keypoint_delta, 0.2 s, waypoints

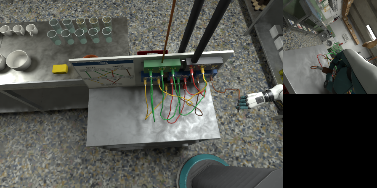R 551 969 299, -54 83 13, -78 -44 -46, 3, tips 18 34 106, 19 58 108, 7 45 63, -11 43 56, -22 42 50. Base. Camera 2003, -1 93 36, 100 1 0

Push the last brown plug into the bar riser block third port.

R479462514516511464520514476t502521486i505478483m500500500r500500500l500500500
